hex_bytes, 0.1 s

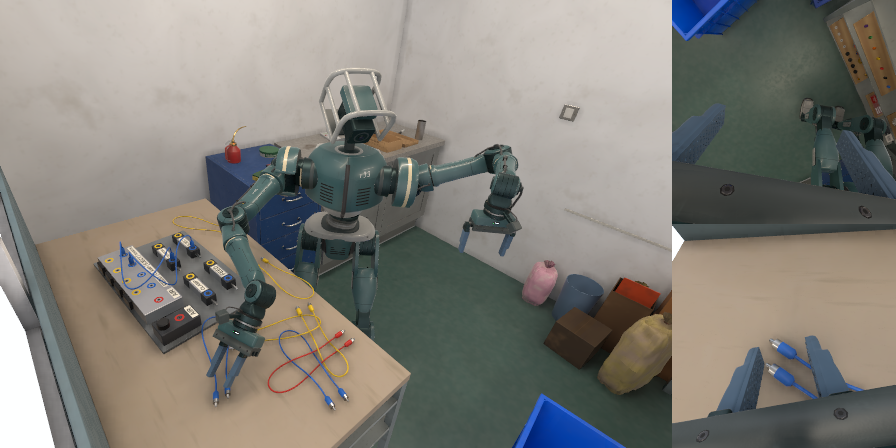R -209 764 523, -35 67 -66, -88 1 47, 42. L 480 575 853, 0 100 0, -100 0 4, 110. Base. Camera 817, 4 52 85, 100 -8 0

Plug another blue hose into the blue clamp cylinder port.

7F880A8028008008009E5800800800800800800000800800800
